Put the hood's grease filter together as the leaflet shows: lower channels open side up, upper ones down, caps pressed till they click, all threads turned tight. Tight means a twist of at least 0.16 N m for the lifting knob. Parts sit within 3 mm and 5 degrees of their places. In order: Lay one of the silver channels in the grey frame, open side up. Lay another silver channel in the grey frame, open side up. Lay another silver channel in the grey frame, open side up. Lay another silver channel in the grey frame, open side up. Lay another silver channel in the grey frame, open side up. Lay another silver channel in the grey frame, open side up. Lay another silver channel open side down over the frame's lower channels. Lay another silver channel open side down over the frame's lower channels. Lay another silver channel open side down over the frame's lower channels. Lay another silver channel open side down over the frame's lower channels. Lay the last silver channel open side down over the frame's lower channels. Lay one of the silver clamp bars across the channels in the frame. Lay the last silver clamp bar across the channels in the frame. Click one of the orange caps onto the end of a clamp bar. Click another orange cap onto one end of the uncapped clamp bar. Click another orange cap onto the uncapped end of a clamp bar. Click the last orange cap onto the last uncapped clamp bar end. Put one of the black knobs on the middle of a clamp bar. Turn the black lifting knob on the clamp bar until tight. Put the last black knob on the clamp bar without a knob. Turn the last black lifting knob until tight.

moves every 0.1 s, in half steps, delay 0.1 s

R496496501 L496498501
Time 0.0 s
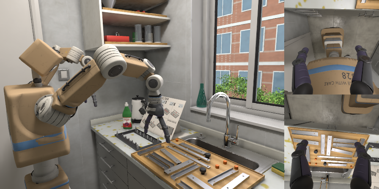C510 R512580453500600500439500579126t500426646i500574647e472497416 L421555523500600500561500420126t500575646i500426647e370482550

R496494501 L496494501
R496484501e499486506 L496486501e503490497
R498472499e497470507 L496474499e503476497
R496458499e496456507 L496462499e503464497
R496450501e494450510 L496450499e501456494
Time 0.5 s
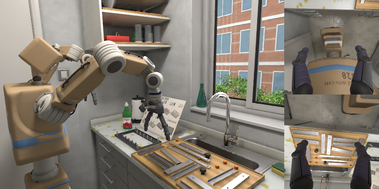C510 R513576452500600500439500579126t500426646i500574647e471494416 L421551523500600500561500420126t500575646i500426647e369480549

R496440501e494446510 L496440501e498452490
R498442500e496448509 L496442501e498452490
R496450499e497454507 L496452501e501456496
R496452501e499454506 L496454501e503458497
R496454501e499456506 L496456501e503458497
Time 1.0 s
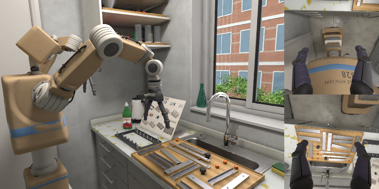C510 R512563452500600500439500579126t500426646i500574647e469480417 L421538523500600500561500420126t500575646i500426647e369468548

R496452501e499454506 L496454501e503456495
R496452501e499454506 L496454501e503456495
R496452499e501456506 L496454499e503458497
R498454499e501456506 L496454499e503458497
R498454500e501456506 L496454501e503458497
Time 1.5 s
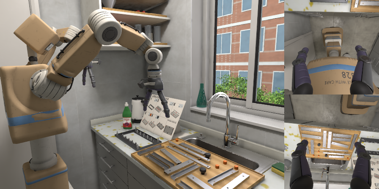C510 R512551453500600500439500579126t500426646i500574647e468468418 L421526523500600500561500420126t500575646i500426647e369456548

R496452501e499456506 L496452501e501456498
R494454501e501456506 L496456501e503458497
R496452501e499454506 L496454501e503456497
R496454499e501456506 L496456501e504458499
R496460501e503458503 L496460501e507460503
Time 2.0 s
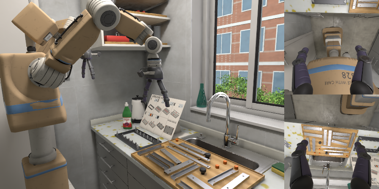C510 R513540453500600500439500579126t500426646i500574647e468456418 L421515523500600500561500420126t500575646i500426647e369445548

R496472501e505470503 L496474499e507470504
L496488501e504486501
L496494501e503498497
hold
hold
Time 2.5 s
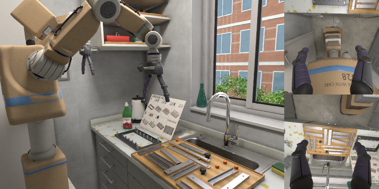C510 R513536453500600500439500579126t500426646i500574647e468450418 L422510523500600500561500421126t500575646i500426647e369438549

hold
R497506488501506496500t500503500i500497500
R500520475503512493500t500512500i500488500e510520463
R502536456506522490500 L496498499
R505550443509532486500t500510499i500489499
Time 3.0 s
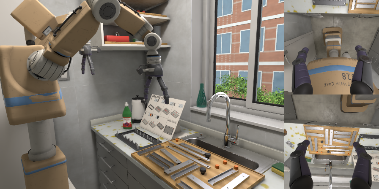C510 R513539449503600501444501583116t500433647i500566647e469451415 L422510523500600500561500421126t500575646i500426647e369438548

R507562433511544479500t500507500i500490500
R505568427512552474500t500506500i500489500
R505570427513560470500t500505500i500488500
R506570429513562470500t500506500i500489500
R508570428515564468500t500507500i500489500
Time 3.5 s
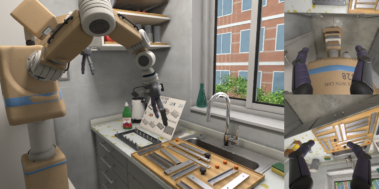C510 R516556432525597506484498599088t500445646i500549647e469464390 L422510523500600500561500421126t500575646i500426647e369438549

R508570428515564468500t500508500i500488500
R507570426515564468500t500508500i500488500
R508570428513562470500t500508500i500488500e480572458
R506572429513560470500t500508500i500488500
R507570424512556471500t500508500i500494500
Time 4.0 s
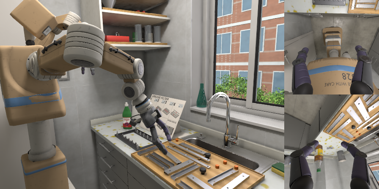C510 R520575414550587498535481592059t500457646i500533647e464487373 L422510523500600500561500420126t500575646i500426647e369438549

R506566429511548475500t500511500i500494500
R508556437508538480500t500512500i500496500
R505542450505528486500t500512500
R502526465502516491500t500505498i500489497
R500510482501508496500t500504500i500499500
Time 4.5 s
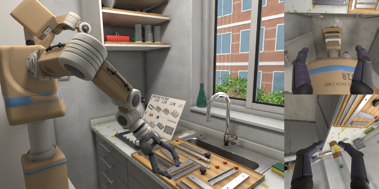C510 R523590399561578485560467572035t500473646i500525647e463494371 L422510523500600500561500421126t500575646i500426647e369438549

hold
hold
hold
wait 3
R496494501
hold
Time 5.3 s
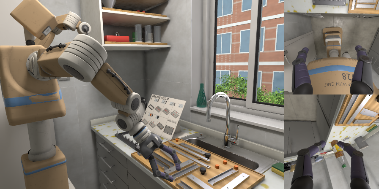C510 R523591397562577484561466571032t500475646i500524647e463495371 L422510523500600500561500420126t500575646i500426647e369438549

R496494501
hold
hold
R501500514498494500500
R510506533496486501500
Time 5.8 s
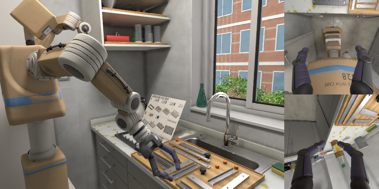C510 R523591397562577484561466571032t500475646i500524647e463494371 L422510523500600500561500421126t500575646i500426647e369438549

R516512550494476501500
R520514559492470502500
R523514562490466502500
R521514561489464505500
R518512557489462505500
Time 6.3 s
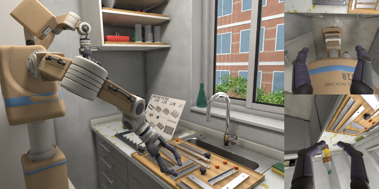C510 R528595411562578494543473586032t500475646i500524647e463507371 L422510523500600500561500420126t500575646i500426647e369438549

R519510555490462502500
R519510553490462502500
R518510549490464502500
R515510548491464504500
R516512550491464504500
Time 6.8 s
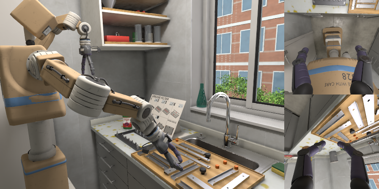C510 R534599425560580507513483598032t500475646i500524647e463519375 L422510523500600500561500421126t500575646i500426647e369438549

R518510549490462502500
R518510549490462502500
R518510551490462502500
R518512551491464504500
R519512555491464504500
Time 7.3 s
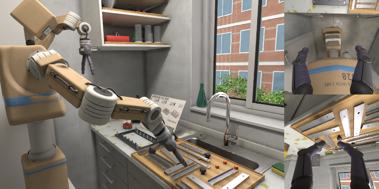C510 R539603438553583518480491598032t500475646i500524647e467527383 L422510523500600500561500421126t500575646i500426647e369438549

R520516557488464503500
R521522561488464503500
R521530563491464504500
R521538561492470502500
R519546553494478501500
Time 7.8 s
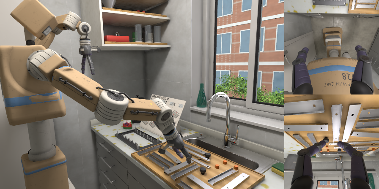C510 R545610454542587526450498587032t500475646i500524647e473533399 L422510523500600500561500421126t500575646i500426647e369438549

R511544537496488501500
R502534518
R499518502
hold
hold
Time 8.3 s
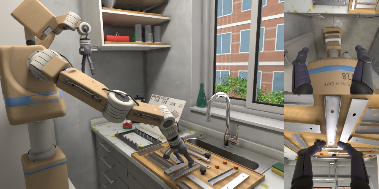C510 R548619460539588527444499583032t500475646i500524647e476536414 L422510523500600500561500421126t500575646i500426647e369438549

hold
hold
Re494512508
Re486524511
R494496501e482528512
Re481528515
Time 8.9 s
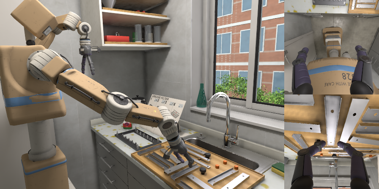C510 R548619460539588527444499583032t500475646i500524647e474538414 L422510523500600500561500421126t500575646i500426647e369438549

R496496501500500498500e479530517
Re478530520
Re478528522
Re479528523
Re478528528
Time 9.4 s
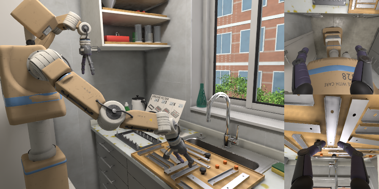C510 R547619460540588527444499583032t500475646i500524647e469546418 L422510523500600500561500421126t500575646i500426647e369438549

Re477526532
Re477524534
Re480520536
Re481518540
Re484512537
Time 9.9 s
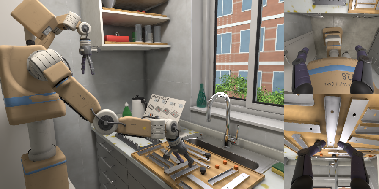C510 R547619460540588528444499583032t500475646i500524647e462553425 L422510523500600500561500420126t500575646i500426647e369438549

hold
hold
hold
hold
hold
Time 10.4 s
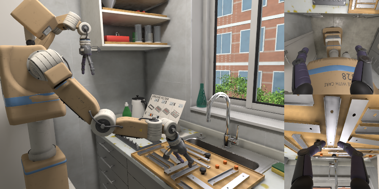C510 R547619460540588527444500583032t500475646i500524647e459555430 L422510523500600500561500421126t500575646i500426647e369438548

hold
hold
hold
R496496499
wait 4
R498504500
R498512499
R498516499
R498518499498500500500
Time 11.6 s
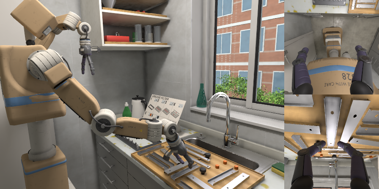C510 R548621460540588527444500583032t500475646i500524647e460555429 L422510523500600500561500421126t500575646i500426647e369438548

R498516500
R498512500
R496514501
R494514501
R494510501
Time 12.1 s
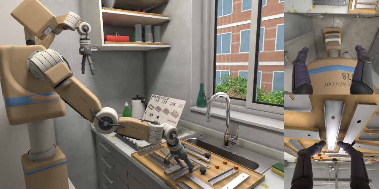C510 R548626460540588527444500583032t500475646i500524647e462553430 L422510523500600500561500421126t500575646i500426647e369438548

R496504501
Ri500502500
hold
Ri500503501
Rt500505500i500496501
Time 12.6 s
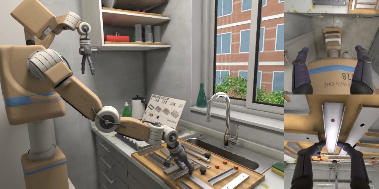C510 R548628460540588527444500583031t500476646i500523646e463552430 L422510523500600500561500420126t500575646i500426647e369438548

Ri500496500
Rt500506500i500494500
Rt500505498i500492497
Rt500513495i500479492
Rt500521491i500468485
R494486501t500518492i500472488
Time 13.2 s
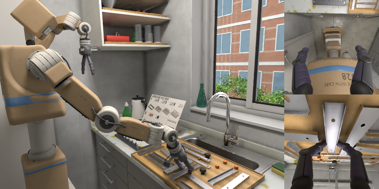C510 R548628460540588526444500583024t500480646i500521646e463552430 L422510523500600500561500421126t500575646i500426647e369438548

R492470502t500512495i500482493
R483456514500508500500t500509497i500486496
R461450534500518500500t500510496i500484494e446538523
R444458552500528500500t500514495i500480492e433544530
R438474560500536500500t500516494i500476490e439534527
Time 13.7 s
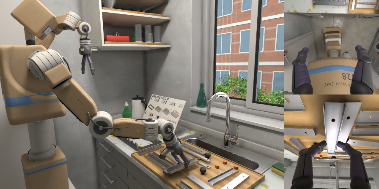C510 R543620464541588523451500587025t500479646i500521647e456557431 L422510523500600500561500421126t500575646i500426647e369438549

R442490557500540500500t500518492i500473488
R445494554500540498500t500521491i500470486
R444496552500540500500t500522490i500468484
R446496552500540500500t500522490i500467483
R448496551500540500500
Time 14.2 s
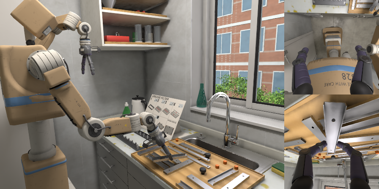C510 R529619478547588508484500599023t500480645i500520646e445563436 L422510523500600500561500421126t500575646i500426647e369438548

R448496551500540500500t500523490i500466483
R443496555500542500500
R442496557498540500500
R442494557498536499500
R446492552500530498500
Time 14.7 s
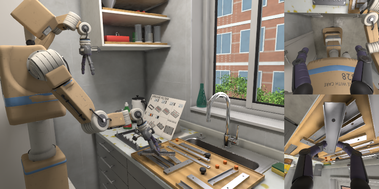C510 R515619492547588491520500598023t500480645i500520646e446560446 L422510523500600500561500421126t500575646i500426647e369438548

R459494536500520500500
hold
R493496504
R498496499
R498496499500500500500e497496513
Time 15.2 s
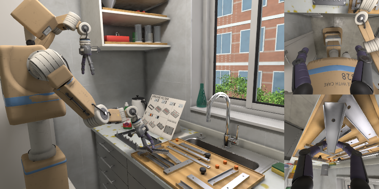C510 R509618498545588485531500595023t500480645i500520646e446556456 L421510523500600500561500420126t500575646i500426647e369438548

Re496496511
hold
hold
B500500502
B501498509
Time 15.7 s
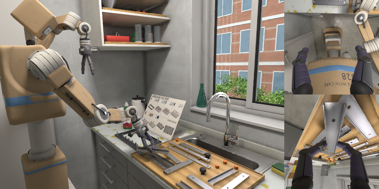C510 R509618498545588485531500595023t500480645i500520646e445556457 L421510523500600500561500421126t500575646i500426647e369438548

B502496520
B503493531
B503491540
B504489550
B505488560
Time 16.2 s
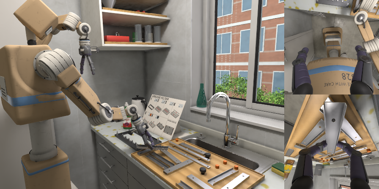C510 R509619510547588489522500598023t500480645i500520646e449556462 L420510527500600500568500427126t500575646i500426647e366438547

B506486567
B507485572
B508484578
B508483582
B508482584
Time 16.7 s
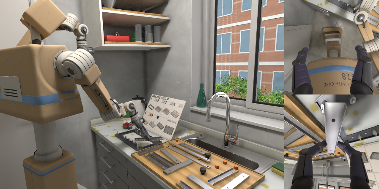C510 R504619541548588502496500600023t500480645i500520646e457556478 L413510535500600500585500447126t500575646i500426647e356438541

B508483583
B508483583
B508483583
B508484578
B507485573
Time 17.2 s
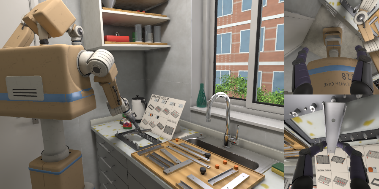C510 R488619575545588515467500594023t500480645i500520646e462556501 L403510542500600500596500474126t500575646i500426647e347438531

B506486566
B505487559
B505489552
B504491542
B503494531
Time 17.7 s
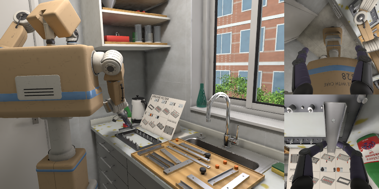C510 R471619595541588525448500585023t500480645i500520646e461556519 L395510545500600500600500495126t500575646i500426647e342438522

B502496520
hold
hold
hold
hold
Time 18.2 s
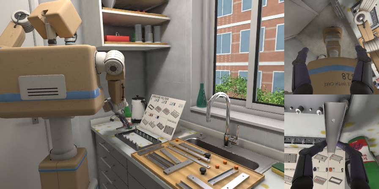C510 R466618599540588527444500583023t500480645i500520646e460556524 L393510546500600500600500500126t500575646i500426647e341438519

hold
R503510495
R506522490
R505526488
R504520491
hold
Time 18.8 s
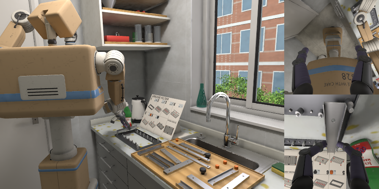C510 R467623598540588527444500583023t500480645i500520646e460557522 L393510546500600500600500500126t500575646i500426647e341438519

hold
R500496498
R500498498500502500500
hold
hold
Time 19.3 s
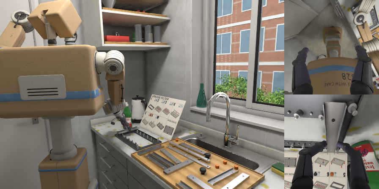C510 R468625598540588527444500583023t500480645i500520646e459557522 L393510546500600500600500500126t500575646i500426647e341438519

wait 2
R501498496
R503502497499498502500
R503506497
R501506498499498502500
R500508498
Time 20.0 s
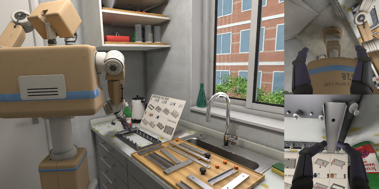C510 R468626598539588526444500583023t500480645i500520646e459557522 L393510546500600500600500500126t500575646i500426647e341438519

R500508498
R499508496
R497506497
R497508497
R498508499
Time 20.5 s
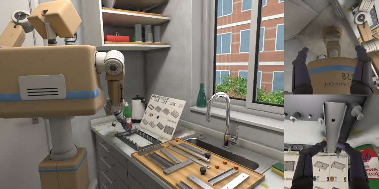C510 R468629598538589526443500582023t500480645i500520646e458557522 L393510546500600500600500500126t500575646i500426647e341438519

R500508498
R499504496
R499500496
hold
hold
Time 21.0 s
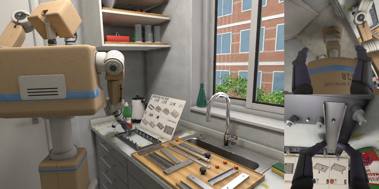C510 R468631598538589526443500582023t500480645i500520646e458557522 L393510546500600500600500500126t500575646i500426647e341438519

Rt500518493i500472488
Rt500507498i500489497
Rt500499500i500501500
Rt500497500i500503500
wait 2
R500496498
R500482498
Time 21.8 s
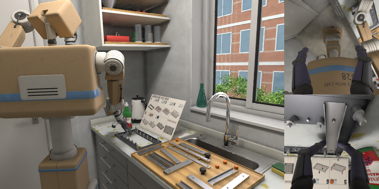C510 R468631598538589526443500582029t500477646i500523646e458557522 L393510546500600500600500500126t500575646i500426647e341438519

R503464495
R511448479
R522442456t500499500i500501500
R534456428499502502500
R544476409497502505500
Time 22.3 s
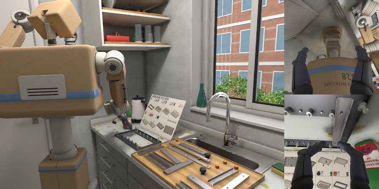C510 R471621592537589526443499582031t500476646i500524646e465560518 L393510546500600500600500500126t500575646i500426647e341438519

R550490400495500505500
R552496397493500506500
R550496398493502506500
R551496395495502505500
R550496398495502505500e570494414
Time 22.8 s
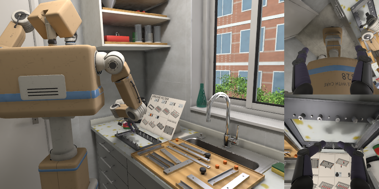C510 R484619567532592523444499583031t500476646i500524646e489564502 L393510546500600500600500500126t500575646i500426647e341438519

R552498397493502506500e553494403
R552498397e536494401
R548498400495500505500e510498393
R548496400495500505500e483502385
R547498403495500505500e446508385
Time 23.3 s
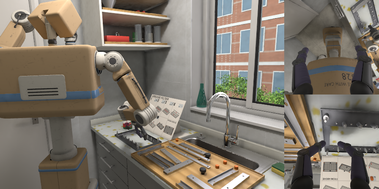C510 R497619541527594519444499583031t500476646i500524646e501562477 L393510546500600500600500500126t500575646i500426647e341438519

R545500411e401514396
R541506421498502500500e361520426
R532512437e351520469
R522516454498502499500e362518508
R511514475
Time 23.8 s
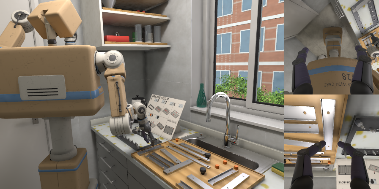C510 R507620521523596517444499583032t500476646i500524646e473566455 L393510545500600500600500500126t500575646i500426647e341439519

R502508489
hold
hold
hold
hold
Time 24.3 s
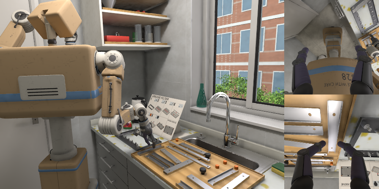C510 R509622519524596517444500583032t500476646i500524646e462567457 L393510545500600500600500500126t500575646i500426647e341438519

hold
R496500501
hold
hold
hold
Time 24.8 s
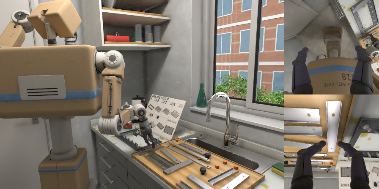C510 R508622520524596517444500583032t500476646i500524646e461568458 L393510546500600500600500500126t500575646i500426647e341438519

hold
Re508496484
Re508492473
Re502490475
hold
Re490494486
